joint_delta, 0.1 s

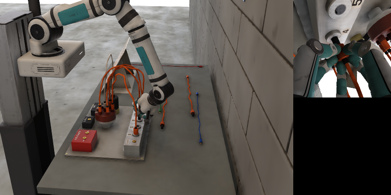R joints 13 61 94 28 66 -164, 470 16 111, -45 54 -71, -46 54 70, 18, tips 0 -17 145, 15 -5 146, 11 13 146, -11 13 145, -15 -4 147. Torso joints 867. Base. Camera 633 -1346 832, -9 90 -42, 100 10 0

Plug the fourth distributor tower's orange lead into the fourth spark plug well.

R500509494501496498485t499507496i488504493m492491494r508487492l517508489 B500500500
